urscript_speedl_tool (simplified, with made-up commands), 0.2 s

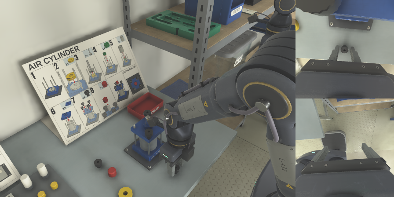R 410 443 738, 0 100 0, 67 0 74, 110. L 79 624 446, 0 100 0, 67 0 74, 36. Base. Camera 650, -1 62 78, 100 1 0

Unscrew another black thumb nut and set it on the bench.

right: speedl(in_tool([0.000, 0.000, 0.000, 0.00, 0.00, 0.00]), a=5)
right: rq_move(0)
left: speedl(in_tool([0.001, -0.003, -0.102, -0.03, 0.02, 0.10]), a=5)
left: rq_move(171)
set_base([0.000, 0.000, 0.00])
